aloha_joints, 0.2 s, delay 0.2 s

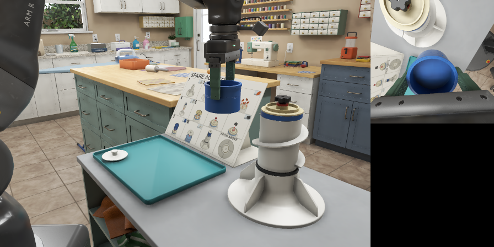R joints 44 33 72 0 75 73, 394 -416 295, 1 0 -100, -89 46 0, 91. Torso joints 453. Base. Camera -296 -319 437, 95 0 -31, -1 -100 -2
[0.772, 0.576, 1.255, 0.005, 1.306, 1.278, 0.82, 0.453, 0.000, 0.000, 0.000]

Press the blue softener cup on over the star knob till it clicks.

[0.908, 0.690, 0.882, 0.002, 1.563, 1.145, 0.73, 0.453, 0.000, 0.000, 0.000]
